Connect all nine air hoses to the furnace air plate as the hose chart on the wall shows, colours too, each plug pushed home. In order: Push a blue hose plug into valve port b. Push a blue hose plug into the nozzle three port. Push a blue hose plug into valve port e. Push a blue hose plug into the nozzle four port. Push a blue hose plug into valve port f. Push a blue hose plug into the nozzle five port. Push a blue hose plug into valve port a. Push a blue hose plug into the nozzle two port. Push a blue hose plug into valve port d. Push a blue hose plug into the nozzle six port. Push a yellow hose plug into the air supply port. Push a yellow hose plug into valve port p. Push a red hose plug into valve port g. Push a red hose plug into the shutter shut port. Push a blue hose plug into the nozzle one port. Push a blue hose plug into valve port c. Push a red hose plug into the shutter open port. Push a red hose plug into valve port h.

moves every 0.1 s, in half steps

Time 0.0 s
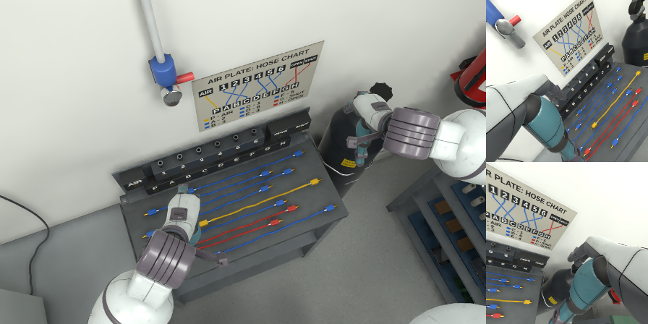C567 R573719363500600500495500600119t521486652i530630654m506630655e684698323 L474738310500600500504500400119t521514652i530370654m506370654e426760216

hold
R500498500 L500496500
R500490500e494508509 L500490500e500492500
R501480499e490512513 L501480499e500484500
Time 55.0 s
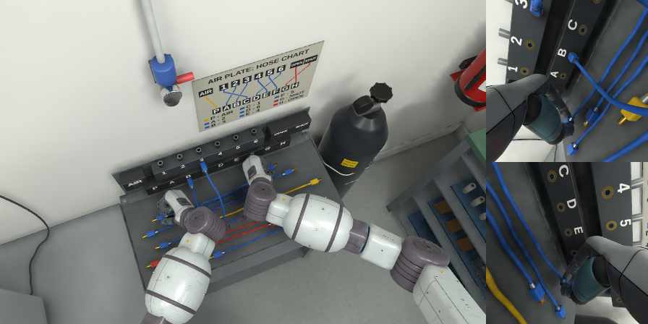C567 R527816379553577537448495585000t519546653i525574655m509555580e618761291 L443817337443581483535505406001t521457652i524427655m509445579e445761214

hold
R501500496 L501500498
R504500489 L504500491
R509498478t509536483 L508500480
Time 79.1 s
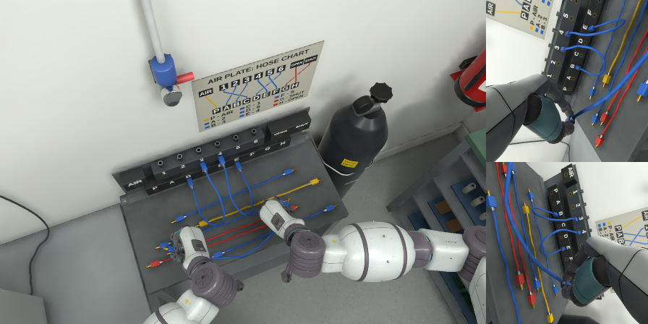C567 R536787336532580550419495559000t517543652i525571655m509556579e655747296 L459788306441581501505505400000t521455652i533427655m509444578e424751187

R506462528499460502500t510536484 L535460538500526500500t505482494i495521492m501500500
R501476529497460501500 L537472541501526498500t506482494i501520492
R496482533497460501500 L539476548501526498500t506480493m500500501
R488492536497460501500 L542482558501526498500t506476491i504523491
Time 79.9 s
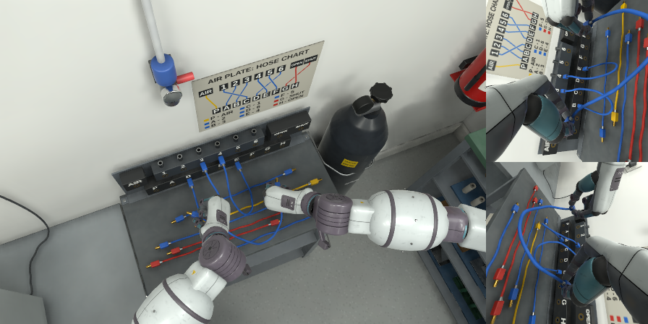C567 R531782349500580560400496505000t517543652i525571655m509556579e669728301 L477779329445580522468504405000t522456653i524427655m509444578e427748204

R479512541497462501500 L543494565501526498500
R478518543499464502500e487448532 L538496556501522498500t506465484
R477530547499470502500e476454533 L531496547501518498500
R477544551499480502500e464472531 L522498532501514498500
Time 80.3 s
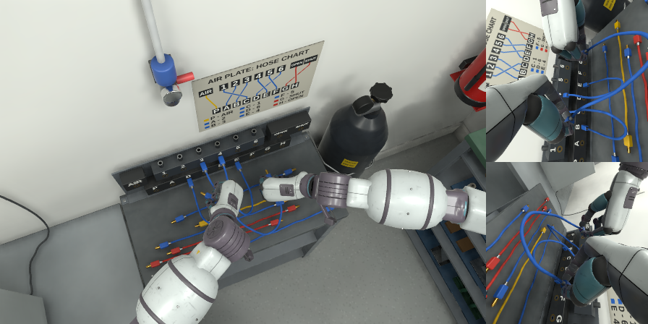C567 R526787358485580558402496480000t517543652i525571655m509556579e667718307 L485778342449581530454504411000t522456653i524427655m509444578e430746213

R478558554499488502500 L513498520501510498500
R479566552499494502500 L507500509
R480560550 Lt506471488i506530487
R482554545 Lt505477492i504523491m500499499
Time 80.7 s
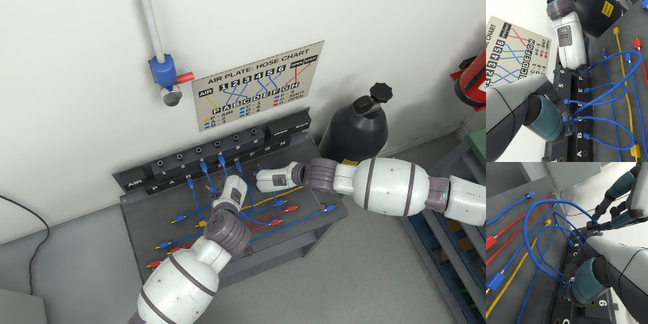C567 R521800368481580556403495475000t517543652i525571655m509556579e657718311 L487778345451581533450505414000t522456653i524427655m509444578e431746216

R484546539500500500500 Lt504484495i503517494
R487534532 Li503516494m500500499
R490526524t512536484 Lm500501500
R496518516t512534486i506467484
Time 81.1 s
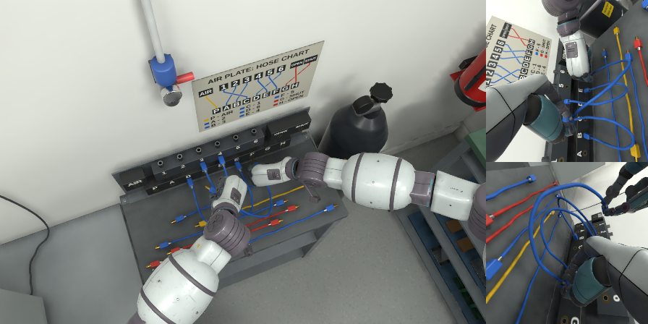C567 R518808375481581556403495475000t518543652i525571655m509556579e649718314 L487778345451581533450505414001t523457653i524426655m509444577e431746215

R496512509t511528490i505473488m500501499
Rt509521493i503479492m500501498
Rt507517495i503484494
Rt505518494
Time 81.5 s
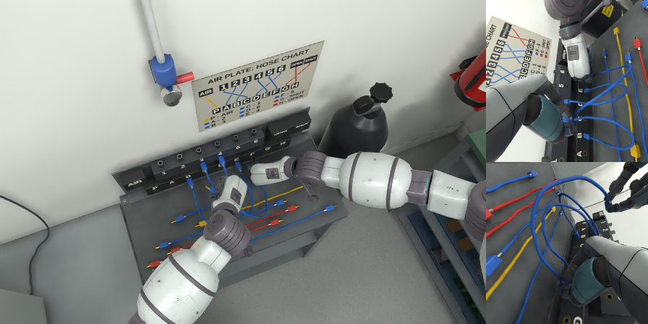C567 R518809377481580556403495475002t522542653i524572655m509557577e648719314 L487778345451581533450505414001t523457653i524426655m509444577e431746215

Rm500500501
hold
hold
hold
Rt502518495i502482494
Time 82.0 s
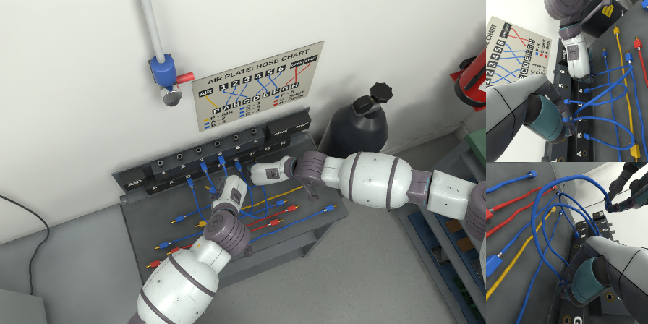C567 R518809377481580556403495475002t523542653i525572655m509557578e648719314 L487778345451581533450505414001t523457653i524426655m509444577e431746215

hold
R500500500500498500500
R499502502500490500500e491478512
R500502506498484499500e488476513 Lt502483495m500500501
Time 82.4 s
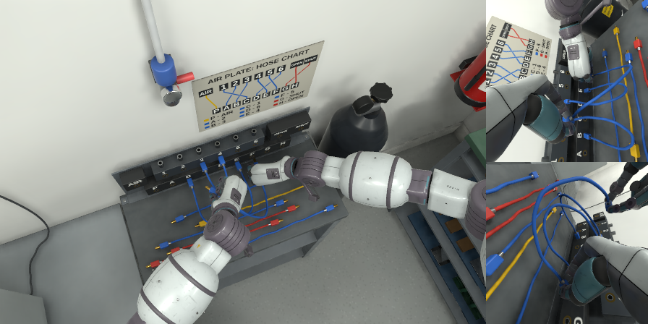C567 R518810377479580556404495472002t522542653i524572655m509557578e647717315 L487778345451581533450505414001t523457653i524426655m509444577e431746215

R501502509498482499500t503521493i504480492m500499501
R501502507498482499500t502518494i503483494e496516494
R500502504500484500500t502521493i503480492
R498498506t502518494i502483494
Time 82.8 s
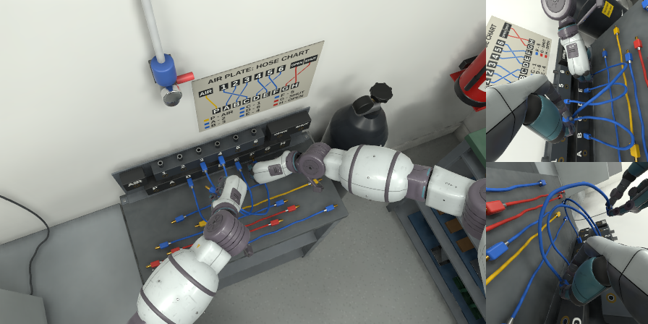C567 R518810378473581552408495460001t521542653i524572655m509556579e646718315 L487778345451581533450505414001t522457653i524426655m509444578e431746215

R496502505t503521493i504480493
R494500509t502518494i503483494m500500499
R496500509
R498500510t502518494i502482493
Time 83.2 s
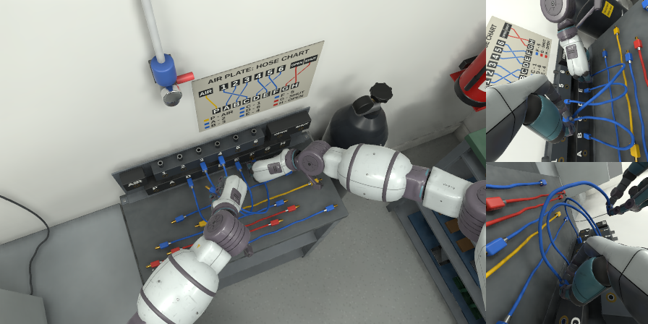C567 R517810379473581552409495459001t521542653i525572655m509556578e645720314 L487778345451581533450505414001t522457653i524426655m509444578e431746215

R497500514t502522492i503478491
R495500513t503526490i504474489m500500501
R495500517500498500500t503530488i505471487
R494500519t504534486i505468484
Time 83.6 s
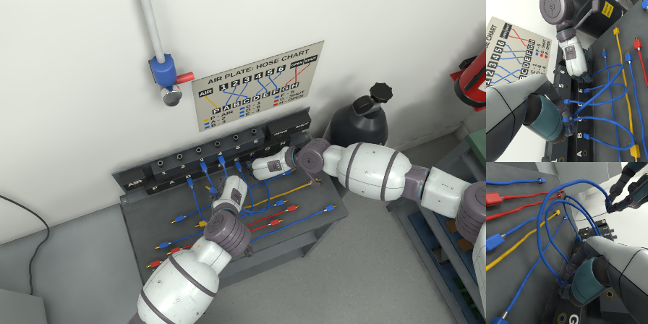C567 R517810381472581552409495459000t522543653i530571655m509555579e644721314 L487778345451581533450505414001t522457653i524426655m509444578e431746215

R494504515t503536484i501464481
R494502519e488504502
R495502524e486504503
R493502527t504536484e487504501
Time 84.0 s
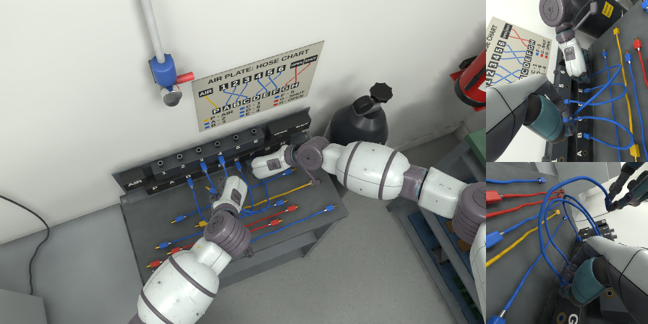C567 R516810382472581551409495458000t522543653i525572655m509556579e643722314 L487777344451581533450505414001t522457653i524426655m509444578e431746215

R499502502
hold
R501502496500500500500
R503500499
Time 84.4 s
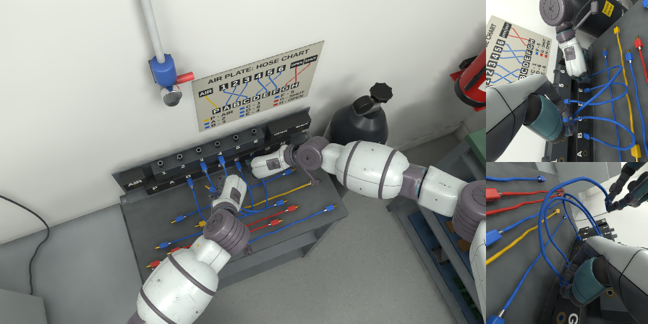C567 R516810382472581551409495458000t520543653i524572655m509556579e643722315 L487778345451581533450505414001t522457653i524426655m509444578e431746215

hold
hold
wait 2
R503500497t505533487i506466484
R503498497t502515495i502484494
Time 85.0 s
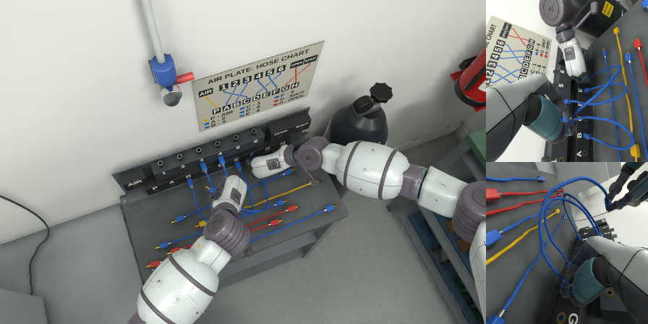C567 R516810382472581551409495459000t520543653i524572655m509556579e643722314 L487778345451581533450505414001t522457653i524426655m509444578e431746215

R505494493t500499500i500499500
R507486488i500501500
R513472479 L501498498500502500500
R516454472t501500500i500500499 L501498498500506500500
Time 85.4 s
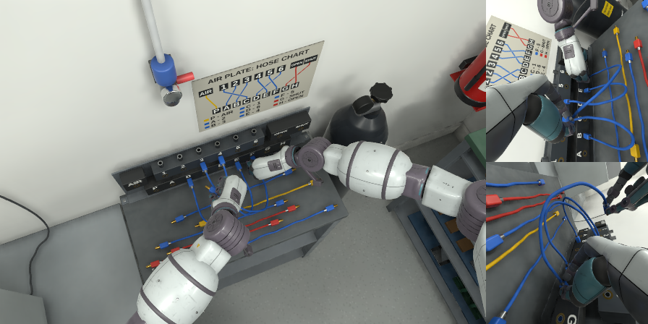C567 R517808380472581551409495458003t520542653i524574656m509556579e646719315 L487778345451581533450505414001t522457653i524426655m509444578e430746215

R521440463t501498500i500501500m500500501 L501498498500512500500
R524430456t501497500i499504500m500501504e552434504 L499500497500518500500
R528424451500502500500m500500506e558426502 L501502498502522501500
R530422452500506500500m500499510e557428497 L506502500502526501500t502481493i503518494
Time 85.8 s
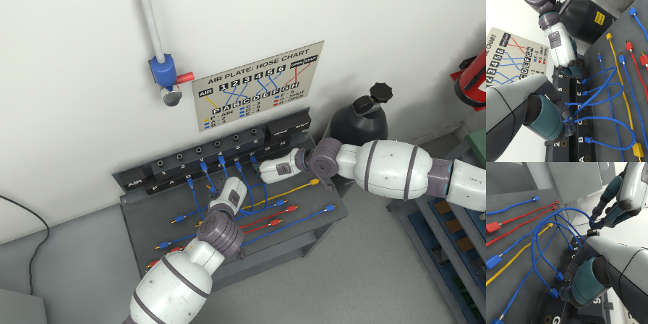C567 R523793372472581552409495459006t521539653i524577655m509556582e657706315 L487778345455580539440505420001t522457653i524426655m509444578e427743213

R538436459498512499500e556446490 L514506503500526500500t502482494i503517494
R542450470497520501500m499501504e556476479 L525504508500526500500i502518494
R544470481497528501500m499500503e559522466 L539508511501524498500t502483494i502518494
R549482491500534500500e556556458 L545508516501522498500t502484494i502517494
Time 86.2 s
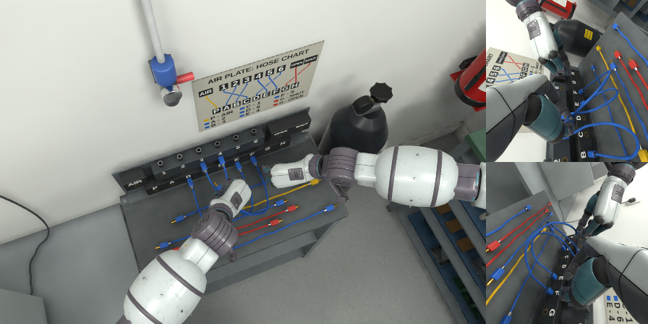C567 R531783365480581555404495472007t521539653i523578655m508555590e669701311 L493779346463580547426505433001t522456653i524426655m509444578e425739214

R552486499500538500500m500500502e549560457 L552512516500520500500
R551486503502540501500m500500502e542548461 L551508518500518500500
R549484502502540501500 L551508518500520500500
R549488500503540499500 L549512517500520500500
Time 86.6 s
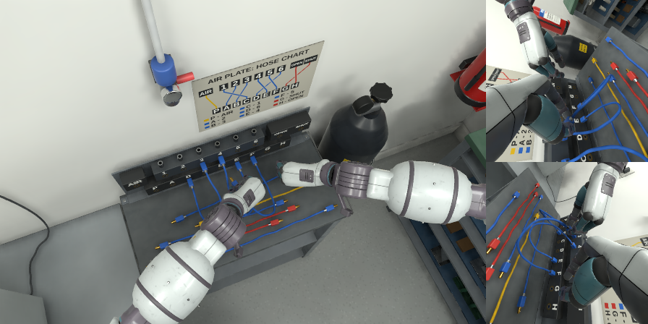C567 R543780365495581558400495500007t521539653i523578655m508555593e678711303 L504781350469580552417505444001t522456652i524426655m509444578e428739220

R548490500503538499500 L543512522500518500500
R543492500502534501500 L536512528500516500500
R532492502500526500500 L522514541501514498500t503482494i503518494
R522496500501518498500 L504518553501510498500t502484495i502516495
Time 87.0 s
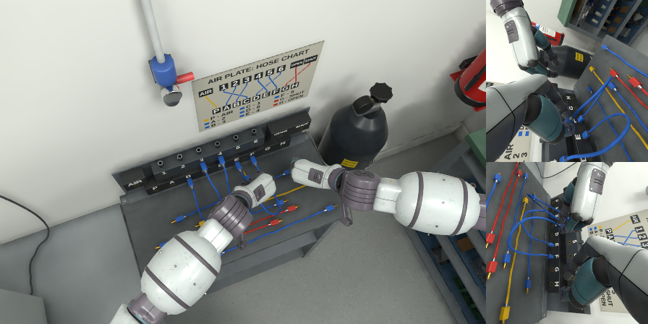C567 R552778365509581558403494524007t521539653i523578655m508555593e682715299 L511784356476580555411505454001t522456652i524426655m509444578e431737227

R511498500501510498500 L490516563t503482494i503518494
L480514561t503478492i503522491
L482510551t504475490i504526489
L484508539500500500500t505471488i505529487
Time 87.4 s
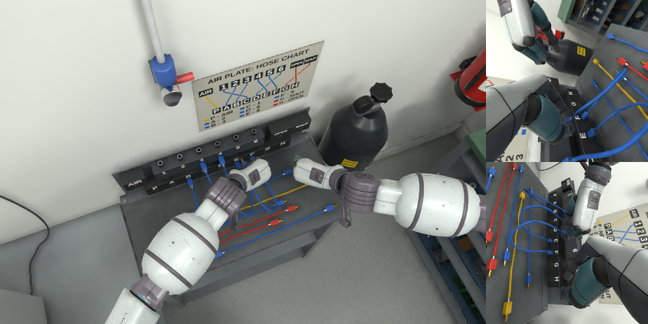C567 R554777365512581558404495528007t521539653i523578655m508555593e682716298 L508787369477580556410505456001t521456652i524427655m509444578e435735235

L490502526t506468486i506531486
L494500515t505473490i505526490
L498502506t504480493i503519493m500499498
R500500500 Lt503484495i501516494m500500499
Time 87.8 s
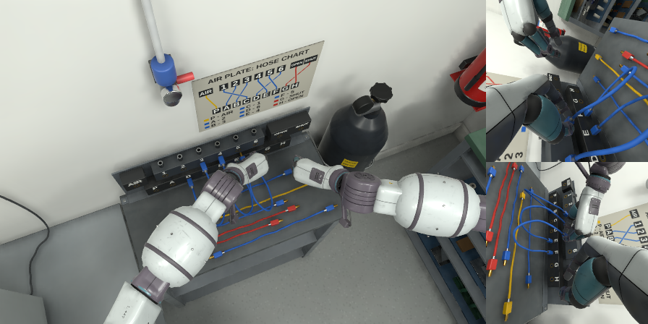C567 R554777365513581558404495528007t521539653i523578655m508555593e682716298 L507788373477580556410505456000t521456652i527426655m509444578e437734237

Lt504485495
Lm500500501
hold
hold
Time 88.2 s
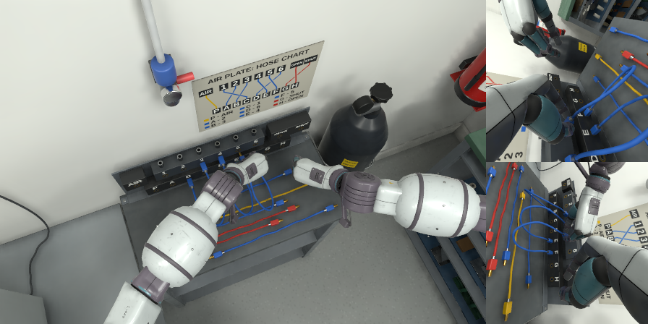C567 R554777365512581558404495528007t521539653i523578655m508555593e682716298 L507788373477580556410505456001t521456653i524426655m509444578e437734237

hold
hold
hold
hold
L497500501498502499500
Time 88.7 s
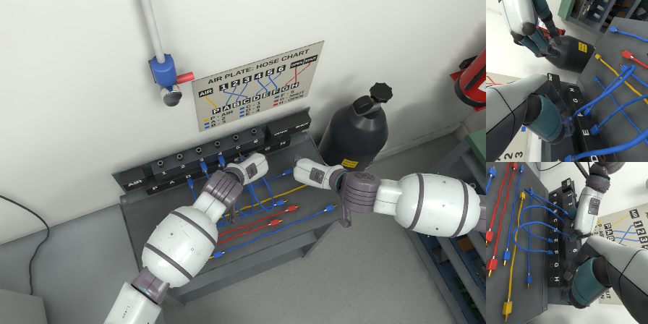C567 R554777365512581558404495528007t521539653i523578655m508555593e682716298 L507788373477580556410505456001t521457653i524426655m509444578e437734237

L494502504496506499500e494476510
L493502508494510498500
L492500510494510498500t504482494i503518494m500501501
L493504506t504483495i503516495
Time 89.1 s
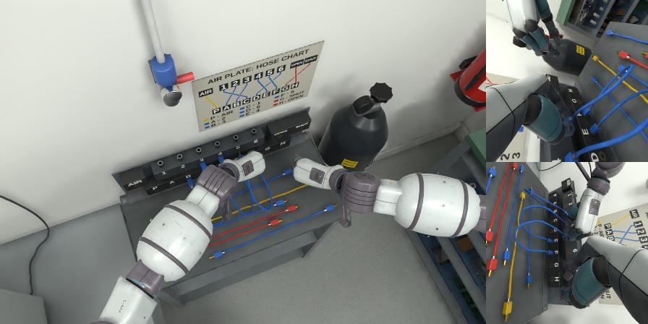C567 R554777365513581558404495528007t521539653i523578655m508555593e682716298 L506788374481582554408505461001t521456653i524426655m509444578e436729239

L497500507498502499500t504484495
L497498507
L496498509
L496500511
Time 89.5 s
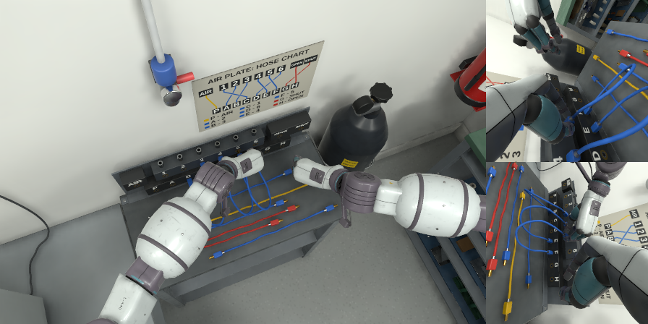C567 R554777365512581558404495528007t521539653i523578655m508555593e682716298 L505788376482582554408505462001t522456653i525426655m509444579e436728241

L496500511
L493500512t503482494i502518493
L490500513t503478492i503522491
L489502517t504475490i504525490
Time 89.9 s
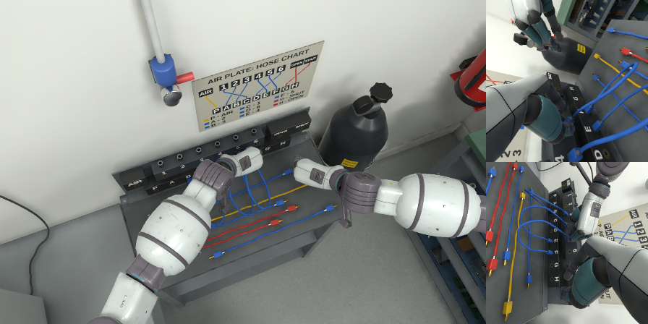C567 R554777365512581558404495528007t521539653i523578655m508555593e682716298 L504788377482582554408505462000t522456653i524427655m509444579e437728242

L491502516t505469487i505530487
L489502517t504466485i505533485
L488502519t503465484i504535483
L486504520
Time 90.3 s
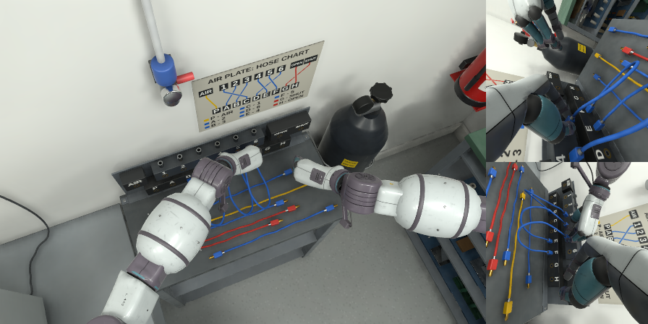C567 R554777365512580558404495528007t521539653i523578655m508555593e682716298 L504788378482582554408505462000t523456652i525427655m509444579e438728243

L499504504500500500500i506536483
L499504497500498500500
L498502499
hold
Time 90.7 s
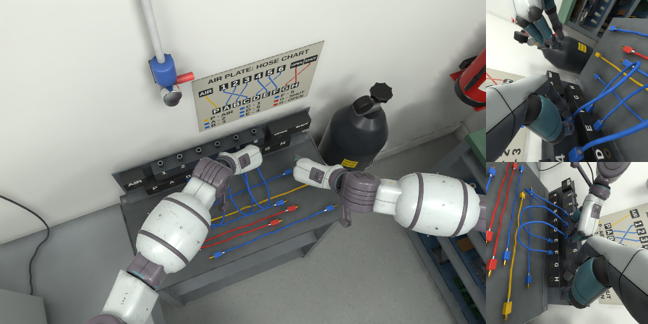C567 R554777365513581558404495528007t521539653i523578655m508555593e682716298 L504788379482582554408505461000t522455652i524426655m509444579e438728243

hold
hold
L496500499t505468486i507535483
Lt502484495i503518494
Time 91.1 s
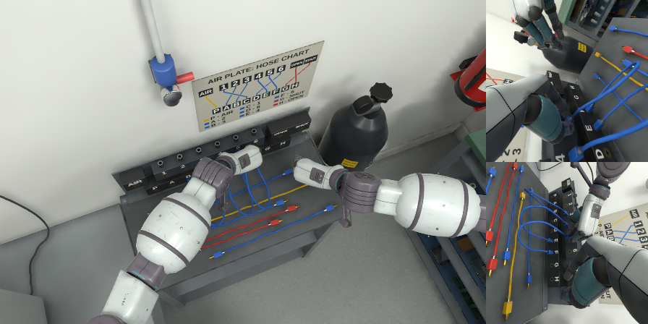C567 R554777365512581558404495528007t521539653i523578655m508555593e682716298 L504788378482582554408505461000t521455652i524426655m509444579e438728242

L497498497t500501500i500501500
L499492493502500501500i500499500
L500484489
L504472480500498500500t500501500i500501499
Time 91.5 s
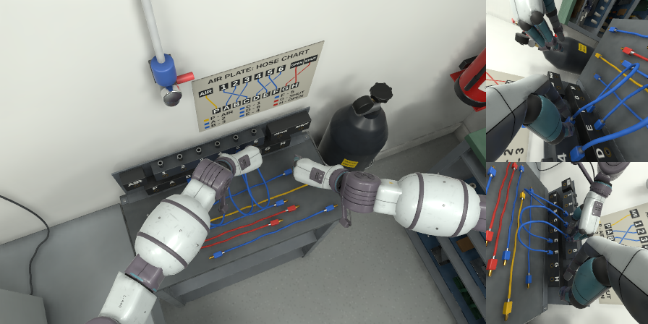C567 R554777365512581558404495528007t521539653i523578655m508555593e682716298 L504786377482582554408505461002t521456652i524423655m509444579e436728241

R500502496500502500500 L506462468500496500500t500502500i500501499
R501506492500506500500 L505464455500490500500t500504500m500500502
R500510489500510500500 L501472444500482500500
R501512486500514500500 L498484435500474500500t501503501i500499500m500501508
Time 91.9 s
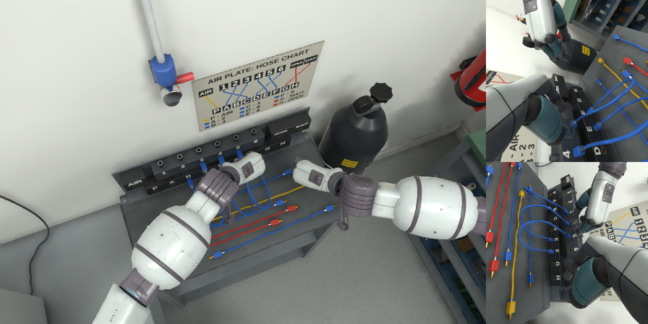C567 R554779364515581557406495533007t521539653i523578655m508555593e681717298 L504779367476582552412505453006t521460652i524423655m509445580e432728235

R502518479500516500500 L492492428499466502500t500502501m500501506
R503520477500520500500 L487500424499462502500m500501509
R502518479500522500500 L485502425499460502500m499500506
R503520477501520498500 L485506425499460502500m499500506
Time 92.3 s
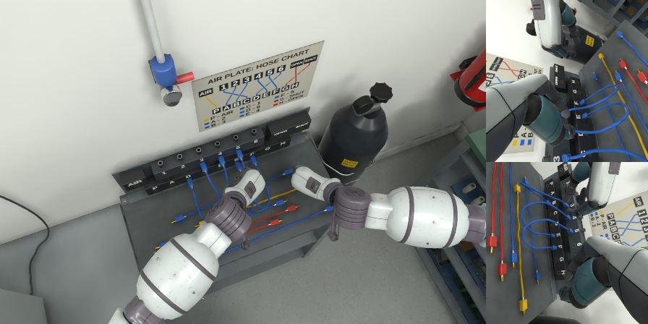C567 R555783359523581554411495546007t521539653i523578655m508555593e679723297 L501779351463582544428505431007t521462653i524423655m509446590e429737224

R503520477503520499500 L485504425501460503500
R503522477501520498500 L485504425501458503500m500500502
R503520477501522498500 L485506425501458503500
R503520477501522498500 L484506427499460502500
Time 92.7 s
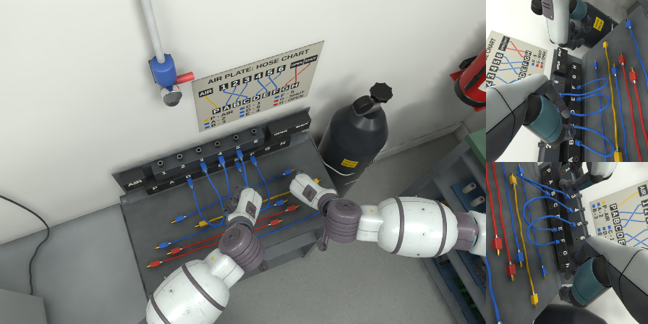C567 R556787354531581550419495559007t521539653i523578655m508555593e675729296 L497780335452582532451505413007t521462653i524423655m508446593e430746214

R501522477500520500500 L483510429499460502500e512530475
R503522477500520500500 L479514434499458504500
R503524477501522498500e477524499 L475522438499458504500
R503522475501522498500 L470530447499460504500
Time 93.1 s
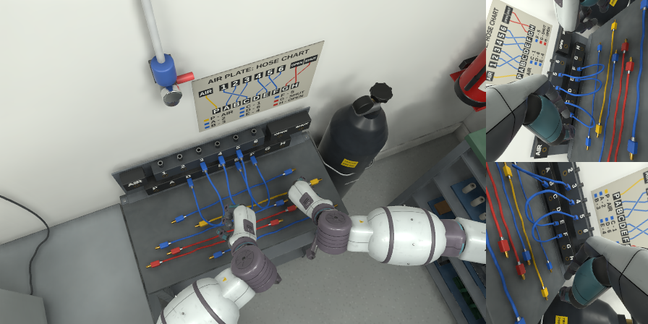C567 R557791349538581545429495570007t521539653i523578655m508555593e671735296 L492782320445581517478506403007t521462653i524423655m508446593e433753208

R503524475501520498500 L462538455499460504500
R503528471500520500500 L458546459497458503500
R504524474500522500500 L457548463497458501500
R504524474500522500500 L458548464499460502500e517524485
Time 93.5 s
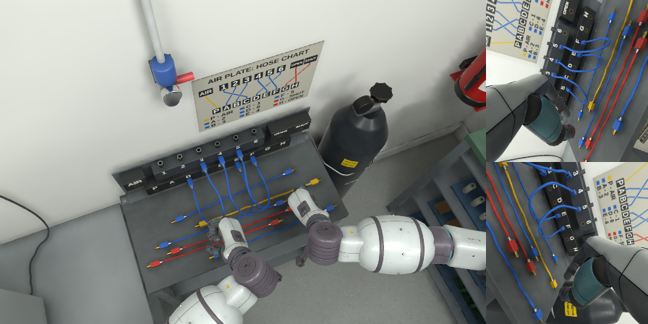C567 R558797343544581538440495580007t521539653i523578655m508555593e666741294 L483791311442581500507505400007t521462653i524423655m508446593e437759203

R504526474501520498500 L458550464499460504500
R504528474501520498500 L456548465499460504500
R503528475501520498500 L457550468497462501500
R503536482501518498500 L461558474497466501500
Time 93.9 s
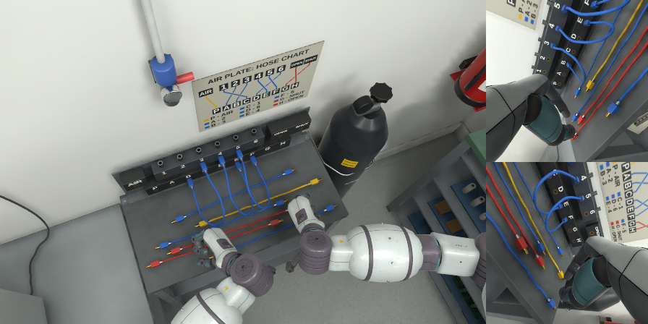C567 R559802338549581532452495588007t521539653i523578655m508555593e661748292 L474801303444581484535505406007t521462653i524423655m508446593e440764199

R499548491500514500500e475524492 L465566484497474501500
R494556510500508500500e475518497 L473566502499482502500
R487554527500504500500 L476560523499490502500
R481544546 L479548541e514502525
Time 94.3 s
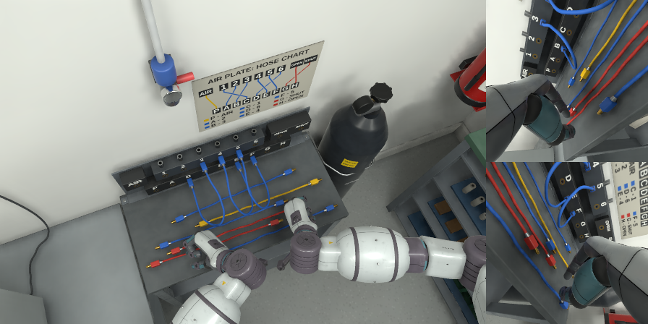C567 R558814340551581528458495591007t521539653i523578655m508555593e656752290 L468814304445580476546505411007t521462653i524423655m508446593e444768198

R475530561 L477534553e510496534
R470512576 L476516566e510492540
R468506580500500500500 L472506571e511490543
R467500582 L471500572e511488548
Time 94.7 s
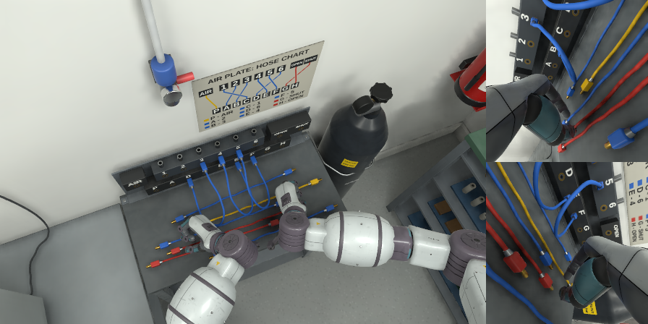C567 R552816356552581528458495591007t521539653i523578655m508555593e648752294 L462817318445580476546505411007t521462653i524423655m508446593e447766207

R467498584 L472500571e512488546
R469498582 L474500569e514488546
R470498576 L479498569e516486547
R475498563 L485498559
